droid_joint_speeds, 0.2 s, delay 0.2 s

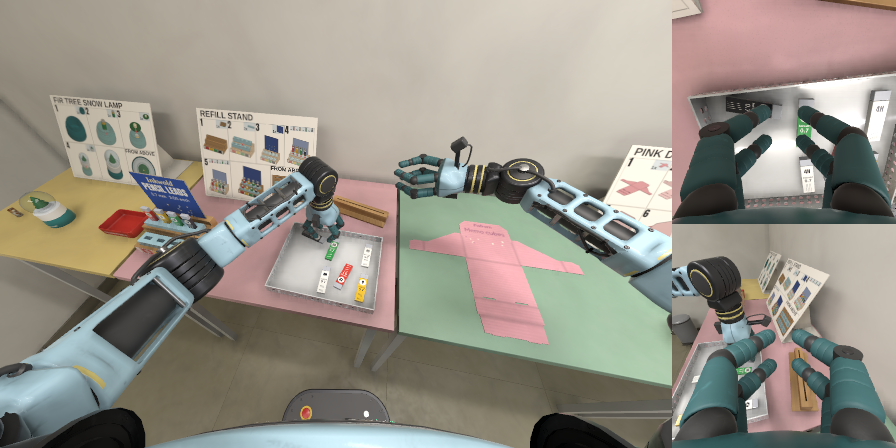R joints 59 64 -63 97 -39 37 -162, 576 -159 248, 43 86 -26, 90 -43 5, 16, tips 19 -16 131, 19 16 131, -19 16 132, -19 -16 131. L joints 58 10 -59 72 48 -96 119, 548 37 60, 9 -2 -100, -33 -94 -1, 27, tips 19 22 131, 19 -22 131, -19 -22 131, -19 22 131. Torso joints 737. Base. Head 1 49. Camera 133 -1 584, 65 1 -76, 1 -100 0

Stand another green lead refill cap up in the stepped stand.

[0.00, 0.00, 0.00, -0.01, 0.00, 0.00, 0.00, 0.86, 0.000, 0.000, 0.000, 0.000, 0.000, 0.000, 0.000, 0.000, 0.000, 0.000, 0.000, 0.000, 0.01, -0.03, 0.00, -0.04, -0.02, -0.01, 0.02, 0.76, 0.000, 0.000, 0.000, 0.000, 0.000, 0.000, 0.000, 0.000, 0.000, 0.000, 0.000, 0.000, 0.000, 0.000, 0.000, 0.00, 0.00, 0.00]
